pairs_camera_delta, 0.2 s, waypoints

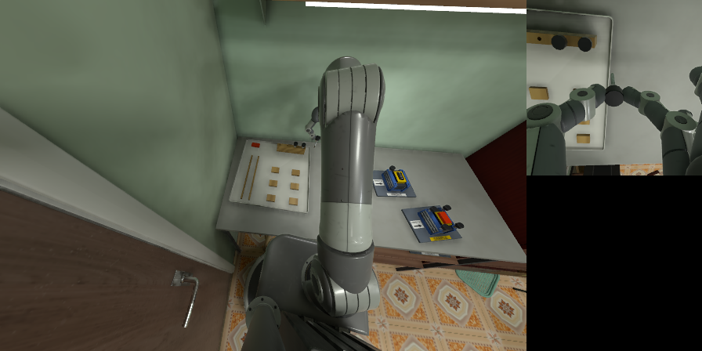R 275 -197 879, 4 53 85, 99 9 -11, 17, tips 0 -22 175, 30 95 175, 0 19 177, -30 95 175. Base. Camera 834, 0 -53 -85

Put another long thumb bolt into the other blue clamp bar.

position x=+52 y=+21 z=-14 rotation rx=-0.5 ry=-11.1 rz=-17.8 grip=-14 thumb thumb_x=+0 thumb_y=+22 thumb_z=-9 index index_x=+0 index_y=+0 index_z=+0 middle middle_x=+0 middle_y=-34 middle_z=-17 ring ring_x=+0 ring_y=+0 ring_z=+0 | base forward=+0 left=+0 turn_left=+0.0
